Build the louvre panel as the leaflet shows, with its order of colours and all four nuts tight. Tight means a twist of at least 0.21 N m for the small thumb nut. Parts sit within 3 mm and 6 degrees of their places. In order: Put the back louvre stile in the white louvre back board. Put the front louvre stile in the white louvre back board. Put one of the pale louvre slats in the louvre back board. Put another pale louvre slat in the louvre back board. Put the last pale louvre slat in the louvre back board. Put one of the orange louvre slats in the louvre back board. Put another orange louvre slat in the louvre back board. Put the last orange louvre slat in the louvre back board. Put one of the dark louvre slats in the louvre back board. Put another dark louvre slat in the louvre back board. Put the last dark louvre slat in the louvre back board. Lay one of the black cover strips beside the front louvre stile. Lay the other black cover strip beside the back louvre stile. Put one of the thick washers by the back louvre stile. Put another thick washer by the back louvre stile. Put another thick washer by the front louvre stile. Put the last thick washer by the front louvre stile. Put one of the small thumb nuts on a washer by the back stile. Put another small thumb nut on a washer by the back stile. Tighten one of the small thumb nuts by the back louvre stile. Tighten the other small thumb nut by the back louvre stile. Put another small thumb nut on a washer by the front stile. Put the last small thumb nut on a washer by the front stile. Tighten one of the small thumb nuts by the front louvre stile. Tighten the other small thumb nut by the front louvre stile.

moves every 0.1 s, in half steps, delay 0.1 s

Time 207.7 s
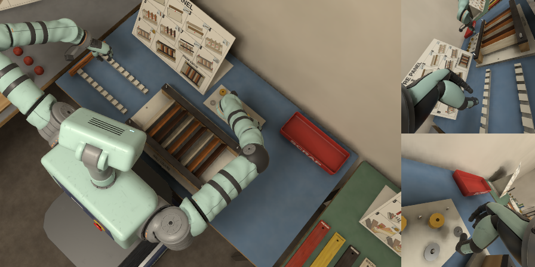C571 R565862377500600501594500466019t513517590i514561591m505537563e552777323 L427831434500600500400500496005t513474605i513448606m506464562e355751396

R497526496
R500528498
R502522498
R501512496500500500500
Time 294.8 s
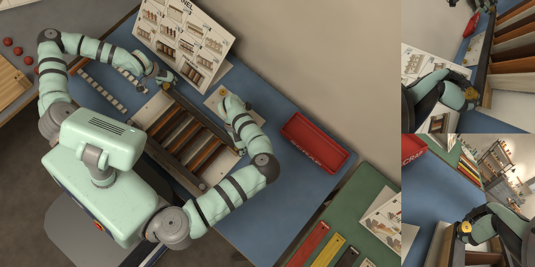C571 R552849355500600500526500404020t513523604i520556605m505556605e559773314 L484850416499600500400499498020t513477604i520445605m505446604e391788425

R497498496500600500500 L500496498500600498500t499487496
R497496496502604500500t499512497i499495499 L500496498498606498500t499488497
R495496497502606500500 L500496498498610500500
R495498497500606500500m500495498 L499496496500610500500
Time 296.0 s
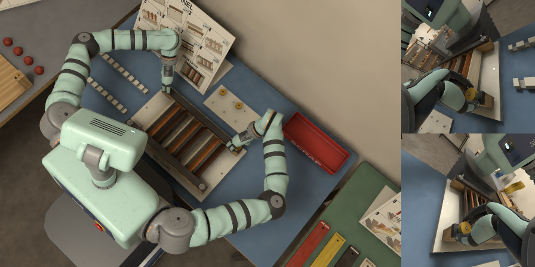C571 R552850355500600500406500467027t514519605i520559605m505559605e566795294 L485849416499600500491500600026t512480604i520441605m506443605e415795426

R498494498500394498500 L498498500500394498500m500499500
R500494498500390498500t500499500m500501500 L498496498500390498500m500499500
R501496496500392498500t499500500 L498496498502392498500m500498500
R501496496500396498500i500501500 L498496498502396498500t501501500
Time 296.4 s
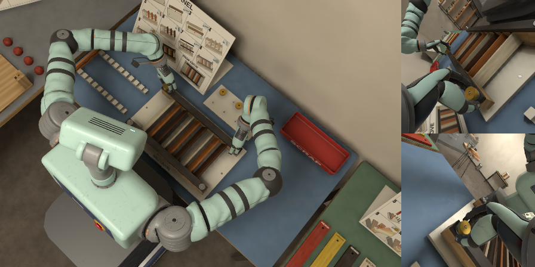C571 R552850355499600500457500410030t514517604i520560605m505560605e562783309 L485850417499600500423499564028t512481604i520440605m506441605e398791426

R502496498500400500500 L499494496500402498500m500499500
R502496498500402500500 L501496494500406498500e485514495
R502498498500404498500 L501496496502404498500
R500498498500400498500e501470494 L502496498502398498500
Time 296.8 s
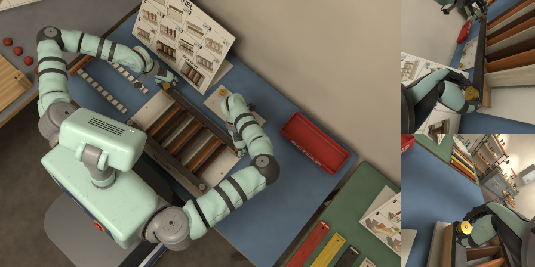C571 R552849355499600500524500403030t513518604i520560605m505561605e559773314 L484850416498600500400498502030t513482604i520440605m506439605e391788425

R499496496500394500500 L502496498502392498500
R502496498500394500500 L502494498504390497500
R502496498500396500500t500503500i500498500m500497500 L502494498504392499500t500497500i500503500m500503500
R499498496500404502500t500505500i500496500m500495500 L502494498502402502500t500495500i500505500m500505500
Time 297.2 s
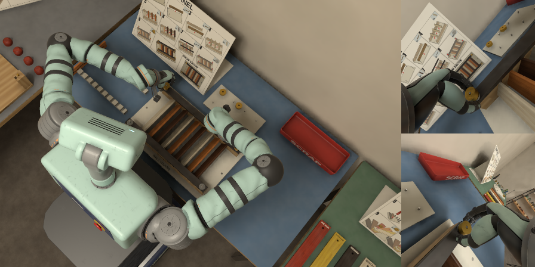C571 R552849355500600500591500458030t513518604i520561605m505561605e560765311 L484850417500600499436499423030t513482604i520440605m506439605e399797425

R499498496500420502500i500496500 L502494498502418502500i500505500
R500498498502456500500t500504500i500495500m500496500 L502494498504452501500t500499500i500501500m499500500
R498496500502486500500i499499499m500499499 Lt501494499i500501499m500501499
R498496500t500509498i499497499m500497498 Lt501488497i499504498m500503498
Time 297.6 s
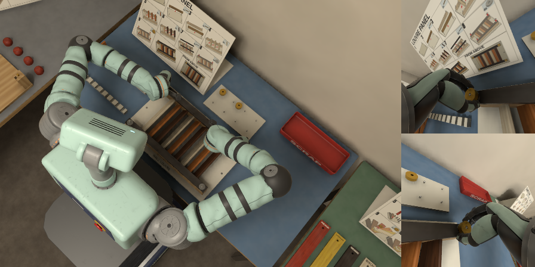C571 R552850354500600500599500515023t513521604i520557605m505557605e562760303 L484849416501600500489500401024t512480605i520444605m505444605e414798425

Rt501515495i499495498m500494497 L498498500t502487496m500505498
R498496498500508500500t501510497i499496499m500495498 L498498500500504500500t501488497m500503499
R500496498500536500500t501510497i499495499m500494498 L500496500500534500500t501487496i500504499m500503499
R500496500500568500500t500509498 L500498500500568500500t501486496i500505499m500504499
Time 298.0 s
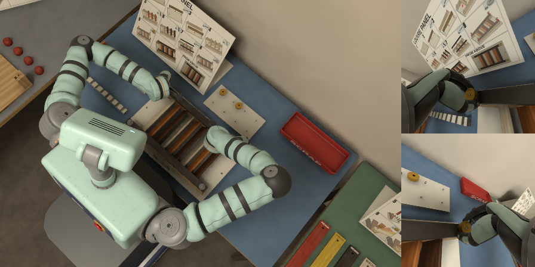C571 R552850354500600500599500514021t513524604i520557605m505557605e562760303 L484850416500600500489500401021t512478604i519445604m505445604e414798425

R498496500500592500500m500495499 L498498500500590500500
R498496500500604500500t502512497i500494499 L498496500500604500500t502485496i499507499m500505499
R500498498500608500500t503513497m500495499 L500498500500610500500e422460499
R500498498500608500500t504515496i499493499m500493498 L500498500500612498500
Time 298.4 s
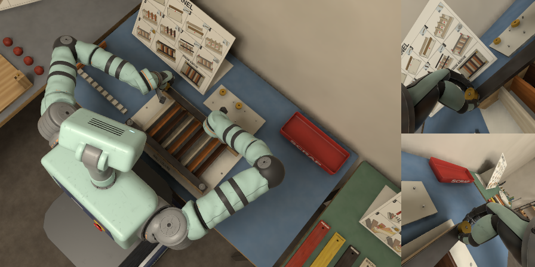C571 R552849354500600500587500451020t511523604i520557605m505556605e559765311 L484850416499600500432499427020t513478604i520445605m505445604e399798425

R500496498500604500500i499493498e498546513 L500498498500608498500
R500498498500602500500i499492498m500493498 L500498500500602498500
R500498498500600500500t504514496i499492498 L500498500500598498500
R500498498500598500500t503513496m500494498 L500496500500598498500
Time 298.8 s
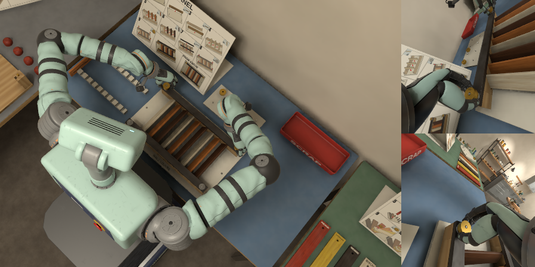C571 R552849355500600500525500403019t512524604i520556605m505555605e559774314 L484850416499600501400499500020t513477604i520444605m505445604e391789425

R500498498500600500500i498493498 L500496500498602498500
R499498496502604500500t503512497m500495498 L500496498498608498500t499487497i499509498m500506498
R499498496502606500500t503511497i499494498 L500496498500610500500
R499498496500608500500t503510498i499495499m500497499 L500496498500610500500t499488497
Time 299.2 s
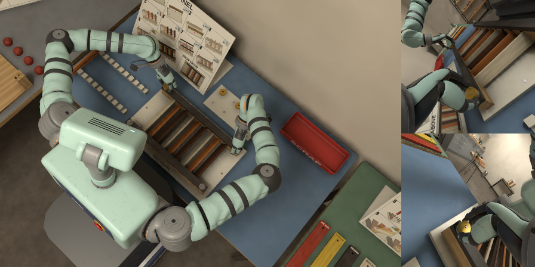C571 R552850355500600500449500414019t512523604i520556605m505554605e562784308 L484850416500600500429500570020t514476604i520443606m505445605e399792426

R499496496500602500500t501505499i500498500m500499500e519562431 L499496496500602500500t500494499i499504499m500503499
R499496496502590502500t500501500i500501500m500501500 L500496498500590500500t501500500i499500500m500501500
R497498496502560502500t500500499m500501500 L498498498500564500500t501501500i500498500m500499500
R497498496500524500500t501499500i500502500m500502500 L498498498t500501500i500498500m500498500
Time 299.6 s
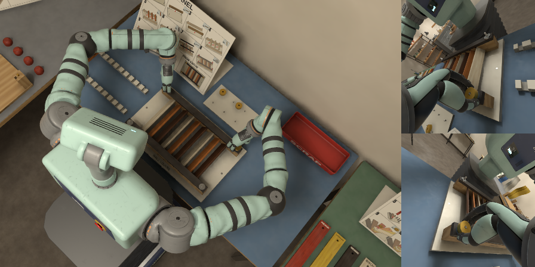C571 R552849355500600499406500466020t512522605i520556605m506554605e567796293 L485850416500600500489500599021t513477604i520443606m505444605e416795426

R495498497502484500500t501499500i500503500m500502500 L498498498502484502500t500502500i500498500m500497500
R496498499502444500500t501498500i500504500m500503500 L496498499500446500500i500497500m500497500
R496498501500416500500t501498500i500502500m500503500 L496498501500418500500t500502499i500498500
R496496501500400498500m500502500 L498498500500400500500
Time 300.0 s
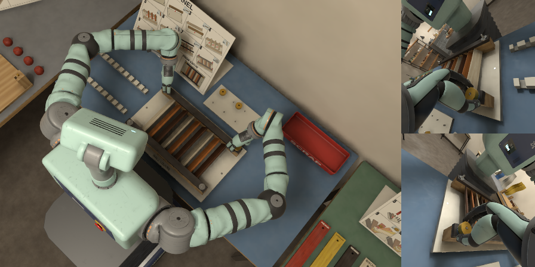C571 R552850354500600500406500465026t512519605i520559605m506557605e566795294 L485850416500600500490500599026t514480605i520440606m505441605e415795426

R498494498502392498500 L498496500500392498500
R499494496500390500500m500501500 L498496498502390498500t500501500e422474498
R499496496500394500500 L498496498502394498500t499501501m500499500
R502498498500396498500m500501500 L500496498500398498500
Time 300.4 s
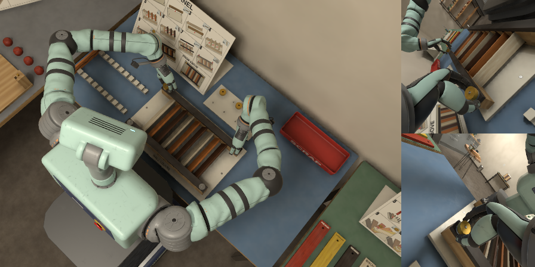C571 R552850355500600500450500414029t513518604i520560605m506559605e562783309 L484850417499600501428499570028t514481604i520439606m505440605e397792426

R502498498500398498500i500501500 L499496496500400498500
R502496498500400500500m500501500 L501496494500402498500e485520495
R500496498500400500500 L501496496502402498500
R500496498502398500500e500466492 L500496498502394498500
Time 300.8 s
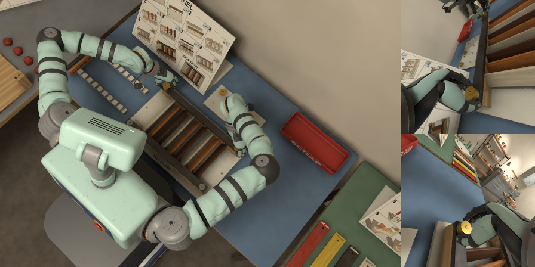C571 R552850355499600500535500406030t513518604i520561605m506560605e559772314 L484850416498600499401498490030t513482605i520439606m505439605e391789425

R501496496502394500500 L502496498502390498500
R501498496500392500500 L502494498504390499500
R500498498500396500500t500504500i500497500m500496500 L502494498504394499500t500496500i500505500m500504500
R500496498500408500500t500505500i500496500m500495500e518480458 L502496498504404501500t500494500i500506500m500505500
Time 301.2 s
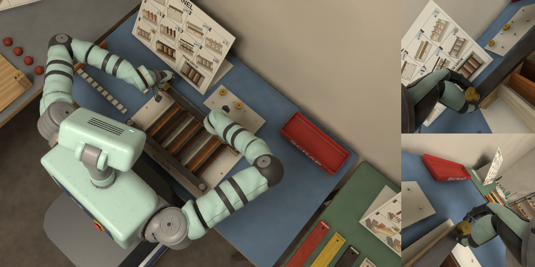C571 R552850355500600500593500462030t513518604i520561605m506561605e560764310 L484850416500600498439499420030t513482605i520439606m505439605e400798425

R500496498500428500500t500505500i500496500m500495500 L502496498504424501500t500499500m500505500
R500498498502462500500t500501500i499500500m500499500 L502494500504460501500t500496499i500501499m500500499
Rt500505499i499499500m500498499 Lt501491498i500503499m500501499
R498498498500500500500t501512497i499496499m500496498 Lt502486496i499504498m500503498
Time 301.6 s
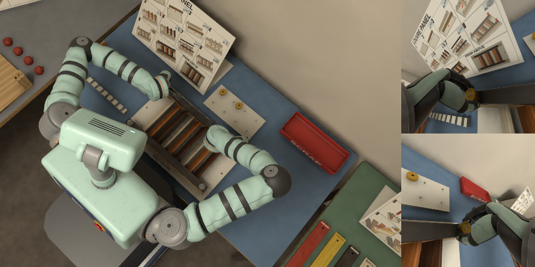C571 R552850355500600500599500515023t513521605i520557605m506557605e563761303 L484850416501600500489500401024t512480605i520444606m505444605e414799425

Rt501516495i499494498m499494497 Lt501490497i500503499m500502499
R500498500500512500500t501510497i500496499m500496498 L498498500500510500500t501488497i499504499m500503499
R500498500500542500500t501510497i500495499m500494498 L500498500500540500500t501487497
R500496500500574500500t501511497 L498496500500572500500t501485496i499505498m500504499
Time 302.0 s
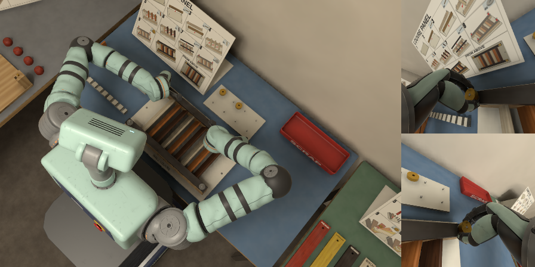C571 R552850354500600500599500512021t513523604i520557605m505556604e562761303 L484850416500600500487500401022t512479604i520445605m505444604e414800425

R500496500500596500500t501514497i499494499 L498498500500596500500t501485496i499506498
R498496498500606500500t502516496m499494499 L498498502500606500500
R498496498500608500500m499494498 L498496500500610500500t499486496
R500498498500608500500t503516495i499493498m499492498 L498496500500610500500
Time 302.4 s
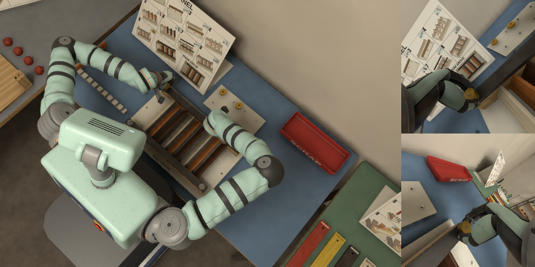C571 R552850355500600500585500447020t512523604i520556605m506556605e559766312 L484850416499600500429499430020t514478604i519445604m506445604e398799424

R499498496500602500500i499492498e500544510 L498498500500606498500t498486496
R499498496500598500500t502515496m500493498 L498496500500602498500
R499498496500600500500 L500496502500602498500
R498498498500602500500t500514496i499494498m500495498 L500496502500602498500t497488496m499506498
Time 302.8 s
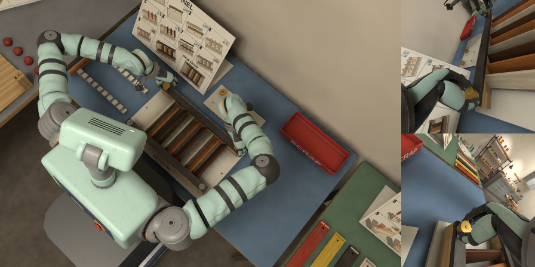C571 R552850355500600500521500402020t513523604i520556605m505555605e559774314 L484850416498600500400498503020t514476604i519444605m506444604e390791425

R498498498500604500500t500513496m500496498 L500496502500606498500
R497498496500606500500t500512497i499495499m500496499 L502496502498610498500
R497498496500608500500t500512497m500497499e523562440 L502496500498610498500
R497498496500606500500t500510497i499496499 L502496500500608500500t497491498i500506499m500505499
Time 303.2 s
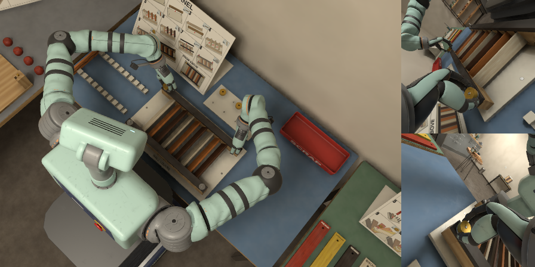C571 R552850355500600500444500417020t513522605i520556605m505554605e563785307 L484850416500600500433499575020t515476604i520444605m505444604e400794426

R497498496502598500500t500504499i500499499m500499499 L502494498500600500500t499496499i500502499m500502499
R497498496502584500500t501500500i500501500m500501500 L500494498500586500500t500501500i500499500m500499500
R498498498502550500500t501500500i500502500m500502500 L500496498502552500500t500501500
R498498498502514500500t502500500i500503500m500503500 L500496498502516500500t500502500i500498500m500498500
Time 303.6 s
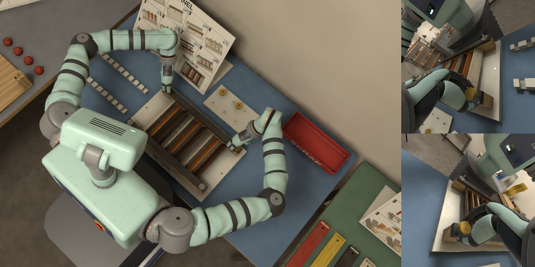C571 R552850355500600499403500477022t512520605i520556605m505554605e567797292 L484850416500600500501500600021t515477604i520443605m505443604e417796425

R498498498502472500500t501499500i500503500m500503500 L498498498500472500500i500498500m500498500
R498498498500434500500t501498500i500503500m500503500 L498498500500436500500m500499500
R496496499500410500500i500501500 L498498500500412500500i499500500
R496496499500396500500m500502500 L496498501500396500500t499501500e417492503
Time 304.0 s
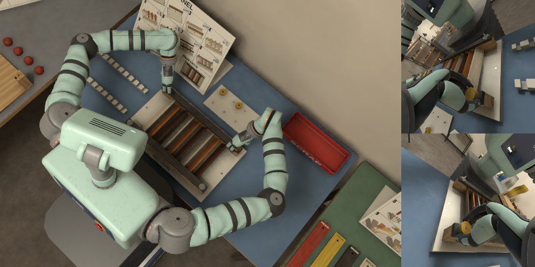C571 R552850354500600500408500461027t513519605i520559605m505558605e566794296 L485850416500600500485500599026t515479604i520441605m505441605e414796426

R498496498500390498500i500501500 L496496501500392498500i500501500
R500494498502390498500 L498496498500392498500t500501500
R500494498500394500500m500501501 L500498498502394498500
R502496498500398500500t500501500 L500496498502398498500
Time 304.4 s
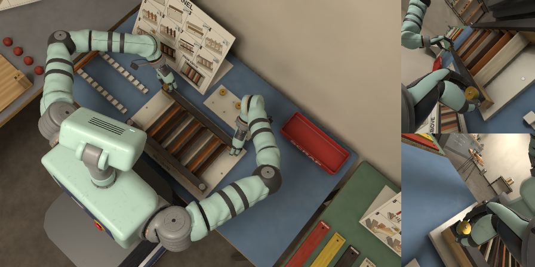C571 R551850355500600500464500407030t513517605i520560605m505560605e562782310 L484850417499600500418499557027t514480604i520440605m505441605e396793425

R502498498500400498500e488464519 L499496496500402498500
R500498498500400498500 L501496494500402498500e489528494
R500496498500398500500 L501496496502398498500
R500496498500396500500 L500496500502394498500
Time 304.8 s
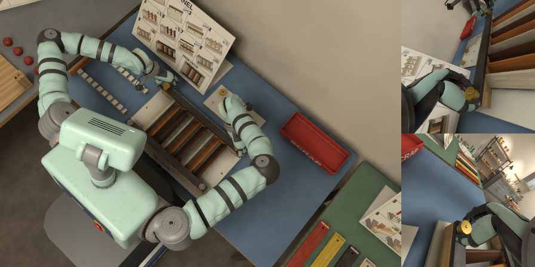C571 R552850355500600500540500409029t513518605i520560605m505560606e559773314 L484850416498600499401498485026t514480604i520441605m505441605e390791425

R501498496500394500500 L500496500502392498500t499500500m500499500
R502496498500392500500 L502494498504390499500t499501500i500499500
R502496498502400500500t500506500i500496501m500494500 L504494497504396501500t498501501i500503501m501504501
R501498496502412502500e519482453 L504494497504408501500m501504501
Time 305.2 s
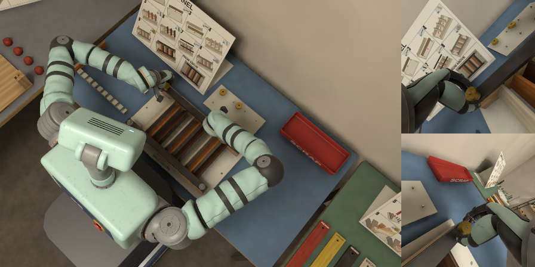C571 R552850355500600499595500468029t513518605i520560605m505560606e560764310 L484850417500600498445499417027t514481604i520441605m505441605e401800424

R499498496500436502500i500496500 L502496498504434501500t499500500i500504500
R497498496500472500500t500503499i500499500m500498499 L499496496502472502500t501495499i500501499m500500499
Rt500509497i499497499m500496498 Lt501488497i500502498m500502498
R498496500t499511497i499496499m500495498 L498496500t502483495i499504498m499504497
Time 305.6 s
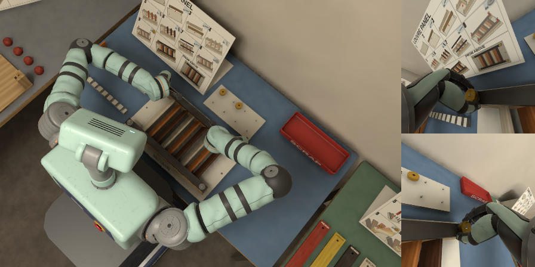C571 R552850354500600500599500516022t514522605i520557606m505556606e563760303 L484850416501600500490500401025t512482605i520445605m506444605e413801424

Rt499508498i499497499m500496498 Lt501486497m500503499
R500496500500520500500t499509498i500496499m500495498 L500496500502518500500t501485496i499504499m500504499
R500496500500552500500 L498496500500550500500
R498496498500580500500t500510497 L498496502500580500500t501484496i500506499m500505498
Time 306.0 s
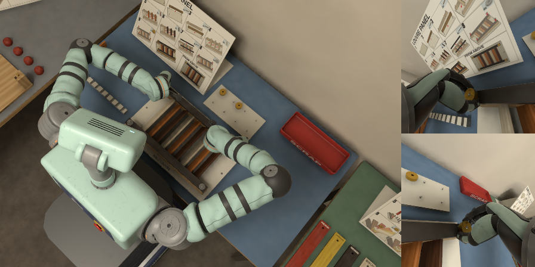C571 R552850354500600500600500509021t513523604i520557605m505556605e562761304 L485850416500600500484500401021t513479604i519445604m505445604e412802424

R498496498500598500500m500495498 L498498502500600500500
R498496498500606500500t501511497m500494498e489540535 L498498502500608500500t500484496
R500496498500608498500t501512497i499496499 L498498500502610500500e433460501
R499496496500606500500t501513496i499495498m499492497 L498498500500610498500
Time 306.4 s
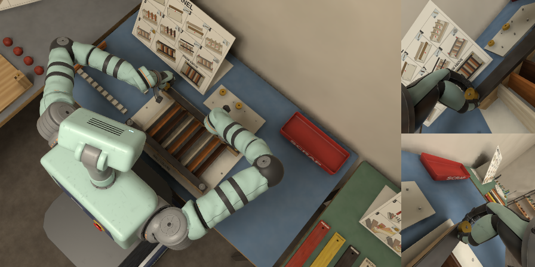C571 R552850355500600500581500442021t513523604i521557605m506557605e559767312 L484850416499600499424499435020t514479604i520446605m506446604e396799424

R497496496500604500500t501515496i499493498m499491497 L498496500500608498500
R497496496500602500500t500514496 L498496502500604498500
R497496496500602500500 L500496502500604498500
R497496496500602500500t500515496 L500496502500606498500t498486496
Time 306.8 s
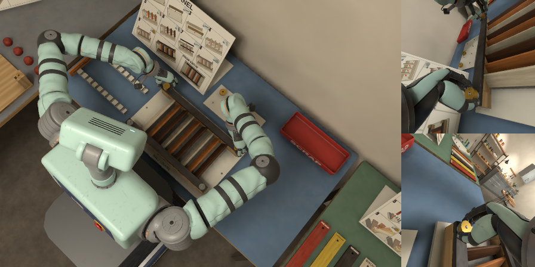C571 R552850355500600500513500401020t514523604i521556605m505556605e559775314 L484850416498600500401498511020t514477604i520445605m506445604e390790425

R496496499500604500500i498495499m500493498 L500496500499608496500
R496496499500606500500t499514496m500494498e522560449 L500496500498610498500
R495496497502608500500t499513496 L500496498498610500500
R497498496502604500500t499508498i499497499m500497499 L500496498500606498500t499492498i499505499m500504499
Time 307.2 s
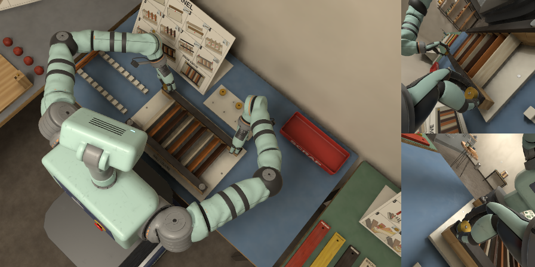C571 R552850355500600499437499422020t515523605i520556605m505555605e563787306 L484850416500600500440500580020t514477604i520444605m506444604e402795426

R498498498502592500500t500502500i501500500m499500500 L500496498500596498500t500499500i500501500m500501500
R496496499502570500500t501500500i501501500m500501500 L500496498500574500500t501501500i500499500m500499500
R496498499500536500500t501500500i501502500m500502500 L500496500502538500500t500501500i500498500m500499500
R498498498500498500500t501499500i500503500m500503500 L498498500502498500500t500502500i500498500m500498500
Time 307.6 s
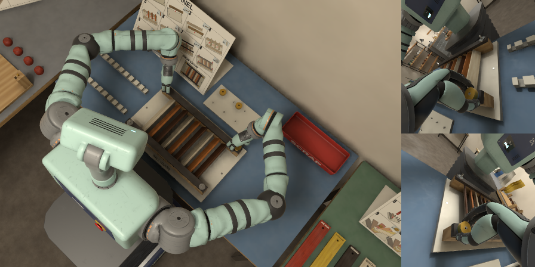C571 R552850355500600500402500480023t513520605i521556605m505555605e567798291 L485850416500600499505501600023t514479604i521443605m506444605e418796425

R496498499502456500500t501499500i500504500m500504500 L496498499500456500500i500498500m500498500
R496498499502424500500t500498499 L496498499500424500500t500502500
R496496499500404500500t500498499i500501500 L498498500500404500500
R498496498500394498500m500501500 L498496500500394500500i500499500m500499500
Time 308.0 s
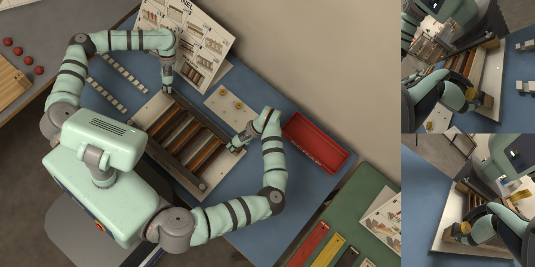C571 R552850355500600500411500455029t515518605i521560605m505559605e566794297 L485850416500600500478499597027t514480604i521441605m506441605e412797426

R500494498500390498500 L498496500500392498500t499501500e420480498
R502494498500390498500t499500500m500501500 L498498500502392498500
R502496498500392498500i499501500 L498498498502394498500m500499501
R502498498500394500500t498501500 L499498496500396498500
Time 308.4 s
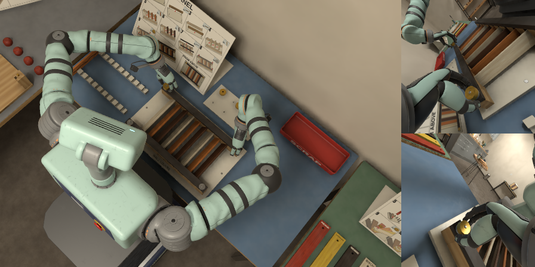C571 R551850355500600500472500404030t514517604i521560605m505560605e561781310 L484850417498600501414498550029t513481604i521440605m506441605e395792425

R502498498500398500500 L501498496500400498500i499499500e480516494
R500498498500400498500e495464503 L501498496502400498500
R500496498500398498500 L500496498502396498500
R502496498500394500500 L502496500502392498500
